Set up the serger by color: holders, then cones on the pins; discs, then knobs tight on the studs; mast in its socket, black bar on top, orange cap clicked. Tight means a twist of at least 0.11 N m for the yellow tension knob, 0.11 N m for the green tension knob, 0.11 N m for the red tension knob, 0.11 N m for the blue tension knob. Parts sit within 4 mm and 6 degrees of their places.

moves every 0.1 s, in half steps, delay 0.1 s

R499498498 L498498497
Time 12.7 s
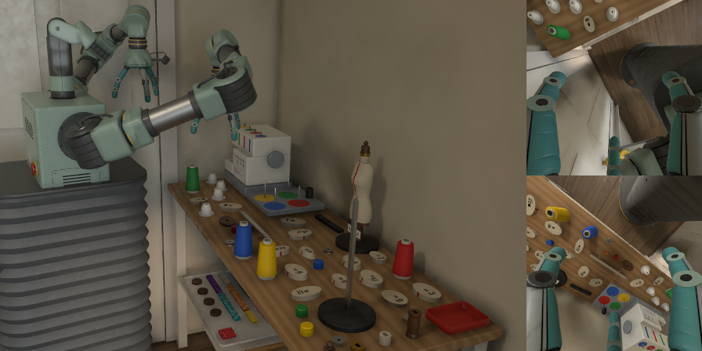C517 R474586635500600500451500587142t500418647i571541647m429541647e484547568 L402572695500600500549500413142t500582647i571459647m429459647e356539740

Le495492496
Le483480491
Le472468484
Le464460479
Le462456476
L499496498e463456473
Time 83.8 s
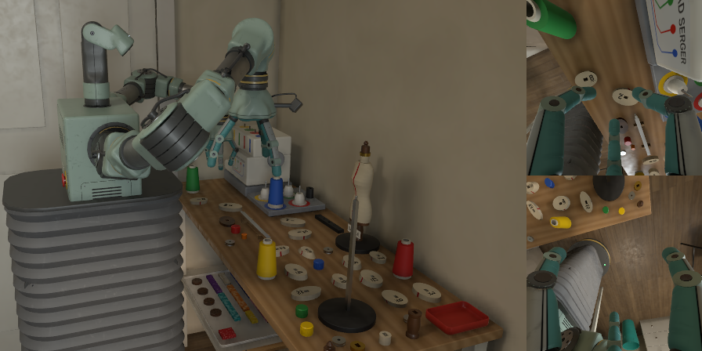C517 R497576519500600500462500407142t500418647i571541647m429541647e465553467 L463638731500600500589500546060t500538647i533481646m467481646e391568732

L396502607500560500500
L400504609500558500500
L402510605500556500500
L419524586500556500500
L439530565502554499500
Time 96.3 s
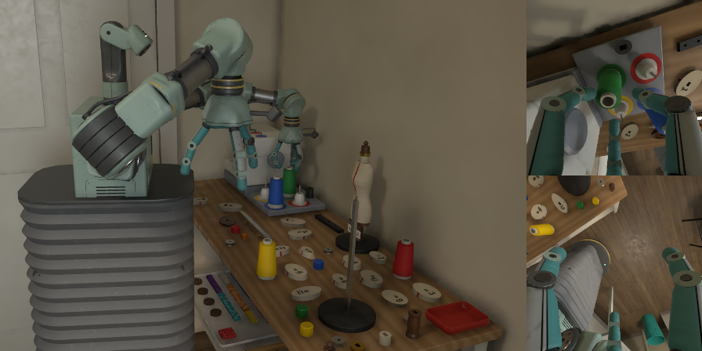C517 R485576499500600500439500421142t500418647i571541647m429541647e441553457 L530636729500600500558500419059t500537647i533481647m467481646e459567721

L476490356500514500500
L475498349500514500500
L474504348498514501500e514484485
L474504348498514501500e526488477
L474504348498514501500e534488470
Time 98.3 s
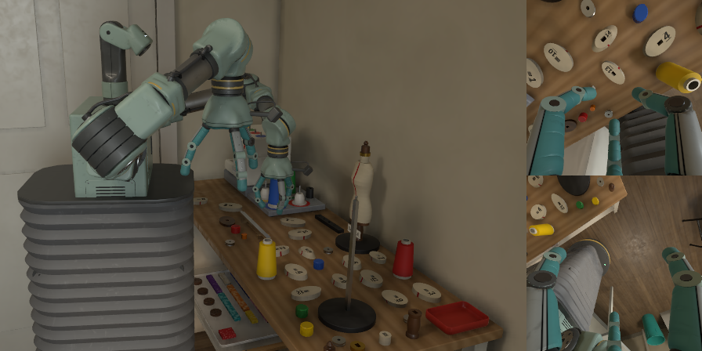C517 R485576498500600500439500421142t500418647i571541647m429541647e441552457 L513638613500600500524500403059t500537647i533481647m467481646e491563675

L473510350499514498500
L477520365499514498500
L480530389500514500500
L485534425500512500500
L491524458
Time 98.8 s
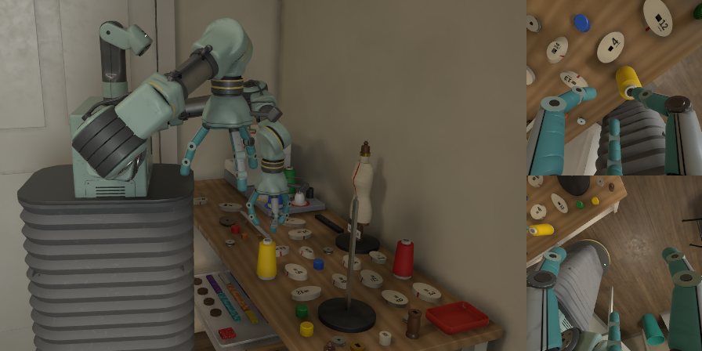C517 R485577498500600500439500421142t500418647i571541647m429541647e441552457 L509641586500600501515501401059t500537647i533481647m467481646e495567652

L495512484
hold
hold
hold
hold
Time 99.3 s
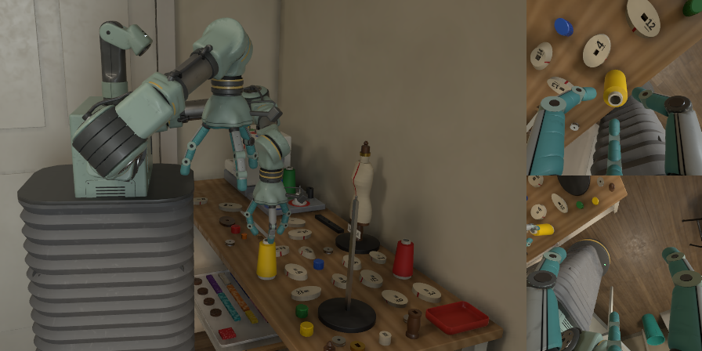C517 R485576499500600500439500421142t500418647i571541647m429541647e441552457 L509644583500600501513501401059t500537647i533481647m467481646e496568650

hold
hold
L498498504
hold
L498498504
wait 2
L497514502
L496532500
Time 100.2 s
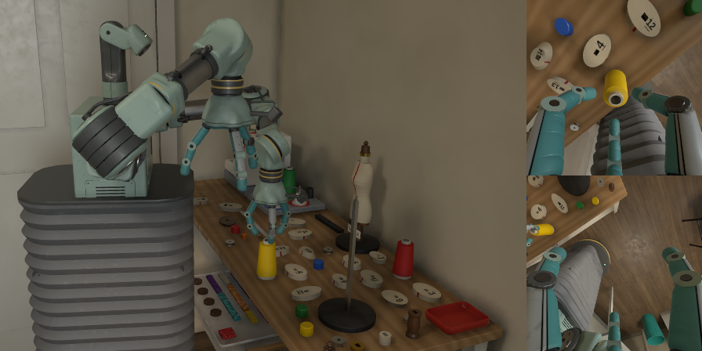C517 R485576498500600500439500421142t500418647i571541647m429541647e441552457 L509644583500600501513501401059t500537647i533481647m467481646e496568650

L496550500
L496558500
L497554502
L497544502
L497526502
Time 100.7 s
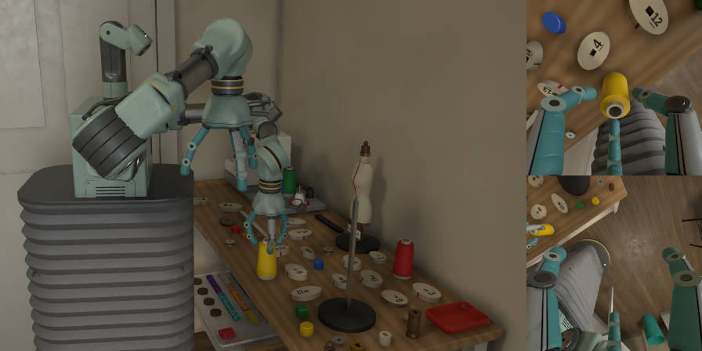C517 R485576498500600500439500421142t500418647i571541647m429541647e441552457 L508654583500600501513501401059t500537647i533481647m467481646e497575649

hold
hold
hold
hold
Lt500495500i496503500m504502500
hold
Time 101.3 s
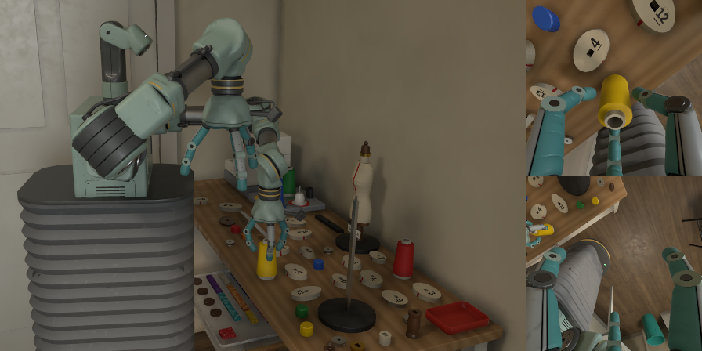C517 R485576498500600500439500421142t500418647i571541647m429541647e441552457 L508656583500600501513501401058t500537647i532481647m468482646e497577649

Lt500495500i496503500m504502500
Lt500495500i496502500m504502500
Lt500495500i496502500m504502500
Lt500495500i496502500m504502500
Lt500495500i496502500m504502500
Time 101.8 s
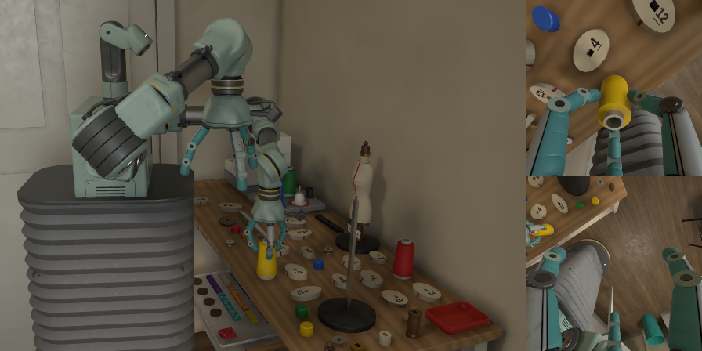C517 R485576498500600500439500421142t500418647i571541647m429541647e441552457 L508656583500600501513501401043t500528647i526485647m474485647e497576649

Lt500499500i499501500m501501500
Lt500494498i492505497m508505497
Lt500488495i484509493m515509493
Lt500484493i480512490m519511491
Li481511491
L499482503t500486494
L498452504
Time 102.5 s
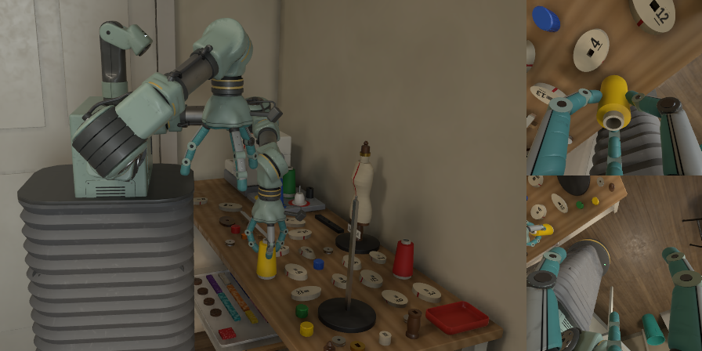C517 R485576498500600500439500421142t500418647i571541647m429541647e441552457 L508656583500600501513501401040t500526646i524486646m475486646e497576649

L497430525
L491422563m519510492
L487432603
L483448631
L483462646
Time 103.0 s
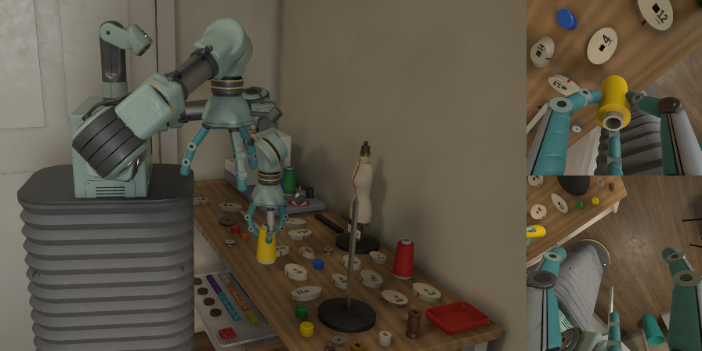C517 R485576498500600500439500421142t500418647i571541647m429541647e441552457 L508645592500600501513500401040t500526646i524486646m475486646e495567662

L483470650
L483474650
L483474650
L481476651
L481476651
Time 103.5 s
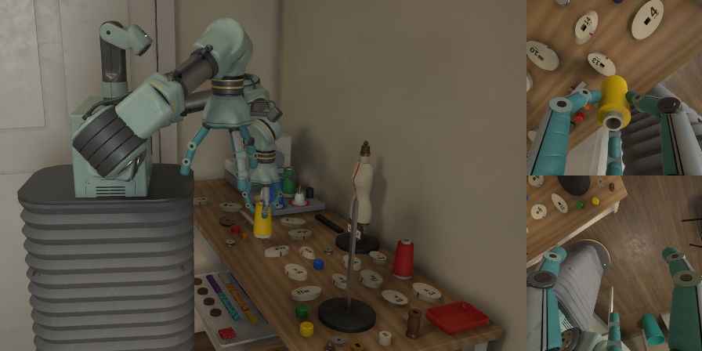C517 R485576499500600500439500421142t500418647i571541647m429541647e441553457 L505639621500600500513500401040t500526646i524486646m475486646e485562689

L481476651
L481476651
L481476651
L481476651500500500500
L481478651
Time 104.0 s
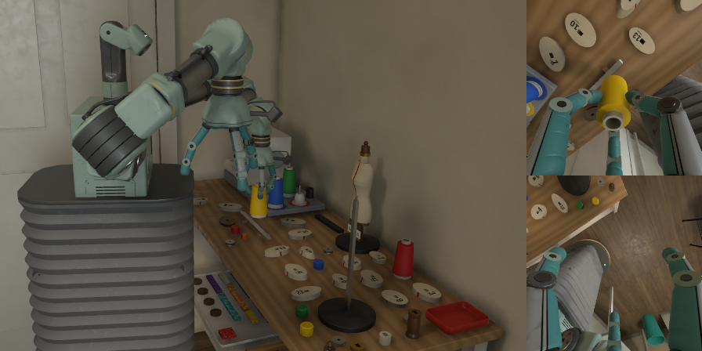C517 R485576499500600500439500421142t500418647i571541647m429541647e441553457 L502635650500600500513500401040t500526646i524486646m475486646e467559712

L484476652
L488476652
L491476652
L495476650
L500474652
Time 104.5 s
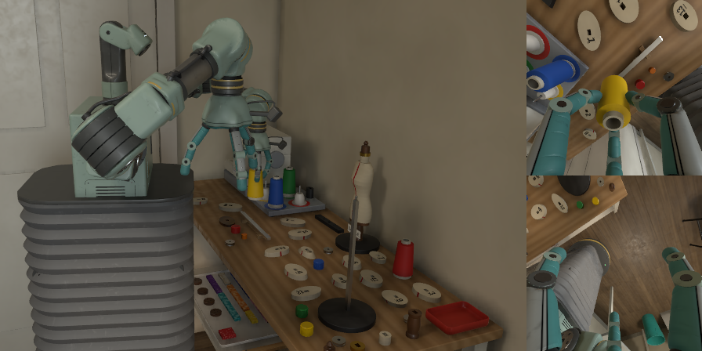C517 R485576499500600500439500421142t500418647i571541647m429541647e441553457 L499631679500600500513500401040t500526646i524486646m475486646e446560727

L508474649
L517474649
L529474646
L542476643
L547488628
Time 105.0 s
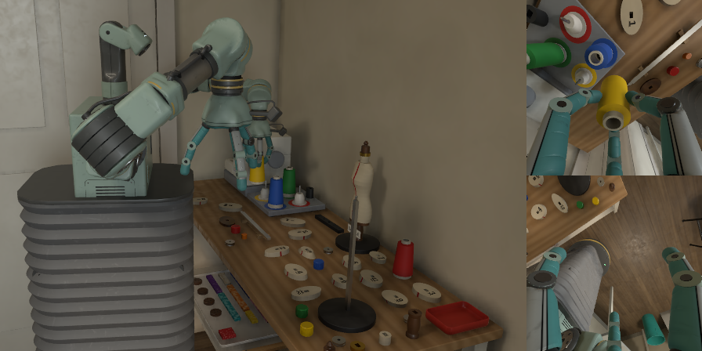C517 R485576499500600500439500421142t500418647i571541647m429541647e441553457 L502627708500600500513500401040t500526646i524486646m475485646e436561732

L542508605
L530518573
L516516542
hold
hold
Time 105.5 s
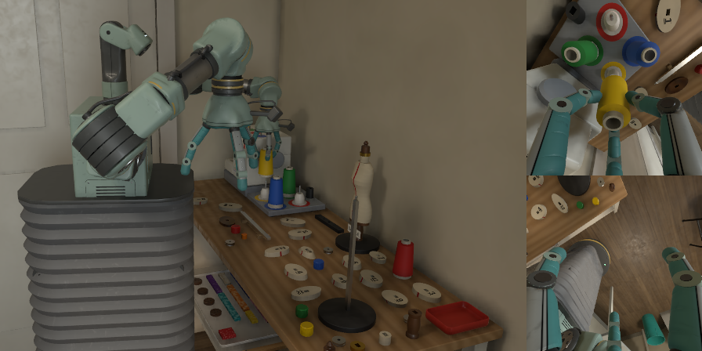C517 R485576499500600500439500421142t500418647i571541647m429541647e441553457 L509628725500600500513500401040t500526646i524486646m475485646e439563731

hold
hold
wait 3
L498496497
hold
hold
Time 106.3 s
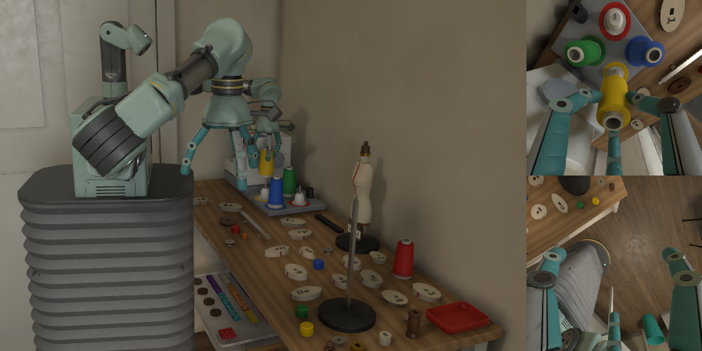C517 R485576499500600500439500421142t500418647i571541647m429541647e441553457 L509629725500600501513501401040t500526646i524486646m475485646e439563731

hold
Lt500487495m520509492
hold
hold
L498510497
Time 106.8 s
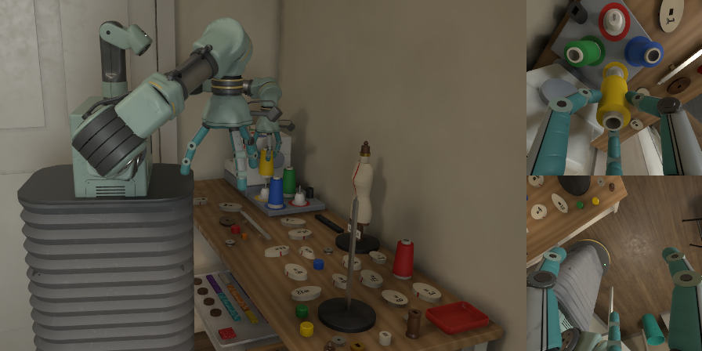C517 R485576499500600500439500421142t500418647i571541647m429541647e441553457 L509628725500600501513501401040t500526646i525486646m476485646e439563731

L497524495
L496540493
L495550496
L496560498
L497564499e513524499
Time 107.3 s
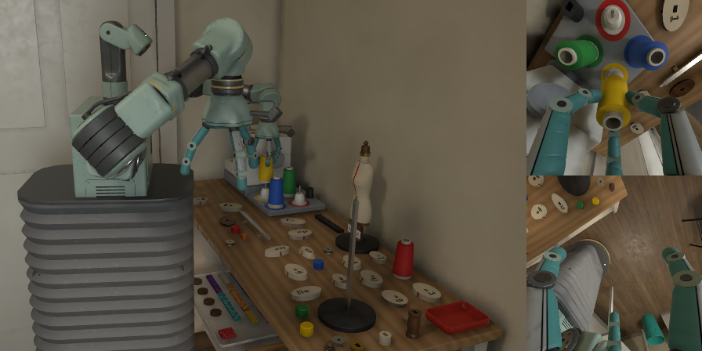C517 R485576499500600500439500421142t500418647i571541647m429541647e441553457 L509636724500600501513501401040t500526646i525486646m476485646e439566732

L497564499
L497560499
L497548499i481509492
L497536499
hold
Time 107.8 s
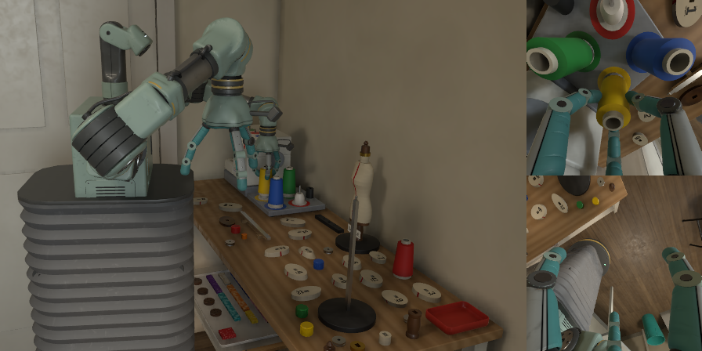C517 R485576499500600500439500421142t500418647i571541647m429541647e441553457 L509647724500600501513501401040t500526646i524486646m475485646e441570732

L497508499
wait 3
Lt500490496i485507494m515508494
Lt500497499i495503498m505503498
Lt500501500i501500500m499500500
Lt500502500i502499500m498499500
Lt500503500i502498500m498498500
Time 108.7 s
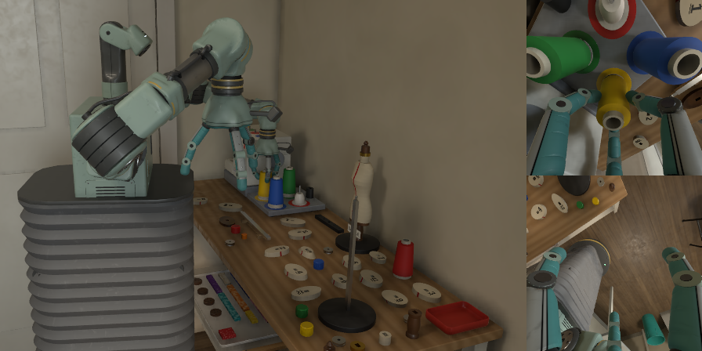C517 R485576499500600500439500421142t500418647i571541647m429541647e441553457 L509649724500600501513500401044t500528646i526485646m474485646e441571732

Lt500504500i503498500m497498500
Lt500508500i506496500m494496500
Li505497500m495498500
Lt500505500
hold
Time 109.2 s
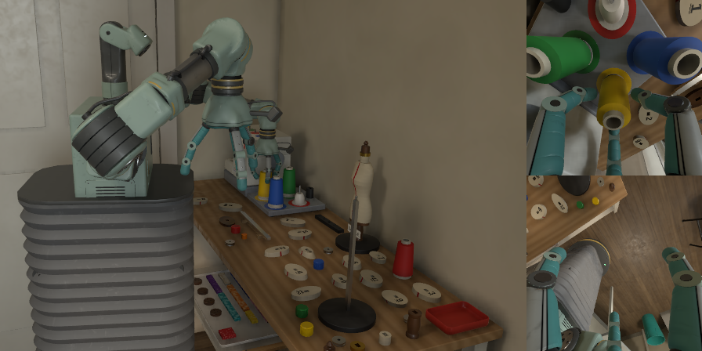C517 R485576499500600500439500421142t500418647i571541647m429541647e441553457 L509649724500600500513500401059t500537646i532481646m468481646e441571732

L498494501
L498474501
L499450498
L496424493500504500500
L490412483500508500500
L475416459500514500500
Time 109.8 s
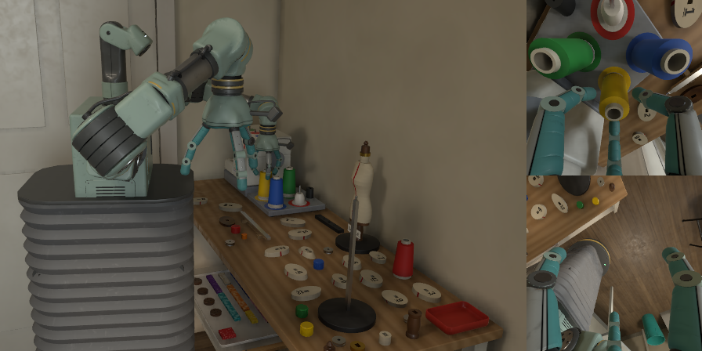C517 R485576499500600500439500421142t500418647i571541647m429541647e441553457 L509642724500600500512500401059t500538646i533481646m468481646e440567732

L460432433500516500500
L446450411500518500500
L440466401498516501500
L445476409498514501500
L455484425498512501500
